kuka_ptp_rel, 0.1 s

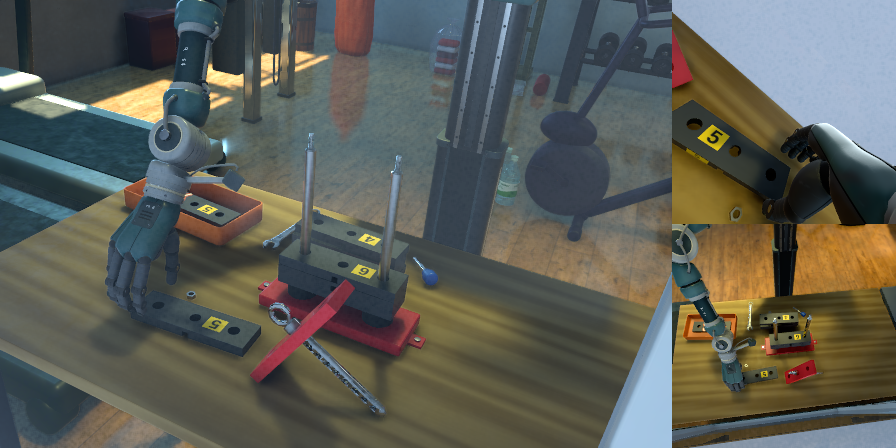R joints 72 38 -130 61 29 -11 89, 620 -288 841, 0 0 -100, 100 8 0, 65, tips 15 7 125, 21 87 125, 4 87 126, -12 88 122, -28 89 109. Torso joints 885. Base. Camera 1184 241 1395, -80 -35 -49, -44 90 7

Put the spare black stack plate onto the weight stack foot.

PTP_REL {A1 -1.30, A2 -0.49, A3 0.80, A4 -1.49, A5 -0.39, A6 0.52, A7 -0.03}
GRIP(65.1)
